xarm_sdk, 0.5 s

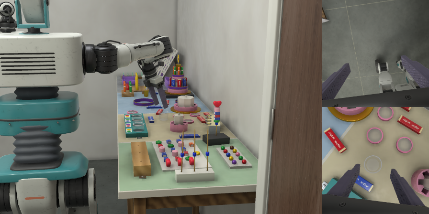R 584 -513 93, 15 -32 -94, -90 -43 0, 76. L 406 172 312, 0 0 -100, 0 -100 0, 128. Base. Camera -1308 -262 556, 96 -13 -24, -13 -99 0
right.set_servo_cartesian([584.2, -512.5, 92.6, 180.0, -20.6, -64.4])
right.set_gripper_position(503)
left.set_servo_cartesian([406.1, 171.8, 311.6, 180.0, 0.0, 0.1])
left.set_gripper_position(850)
base.move(0.0, 0.0, 0.0)

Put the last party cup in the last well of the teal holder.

right.set_servo_cartesian([601.3, -530.3, 81.3, 180.1, -23.9, -60.8])
base.move(0.2, 0.0, 0.0)
